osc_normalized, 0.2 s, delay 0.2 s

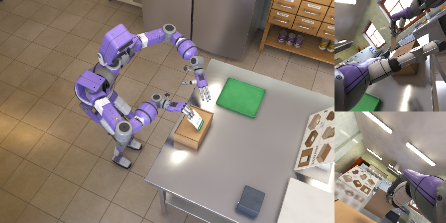R 616 -45 189, 82 -1 -57, 57 -1 82, 0, tips 15 40 123, 21 51 125, 4 52 125, -12 47 121. L 584 195 74, 23 -29 -93, -59 72 -37, 96, tips 122 -2 32, 29 -147 92, 1 -148 107, -16 -141 102. Base. Camera 986 -1029 1753, -27 50 -82, 90 43 -3

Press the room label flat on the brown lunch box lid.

[-0.025, 0.001, -0.076, 0.000, 0.000, 0.000, 0.99, 0.000, 0.000, 0.000, 0.000, 0.000, 0.000, 0.000, 0.000, 0.000, 0.000, 0.000, 0.000, 0.000, 0.000, 0.000, 0.000, 0.000, 0.000, -1.00, 0.000, 0.000, 0.000, 0.000, 0.000, 0.000, 0.000, 0.000, 0.000, 0.000, 0.000, 0.000, 0.000, 0.000, 0.000]
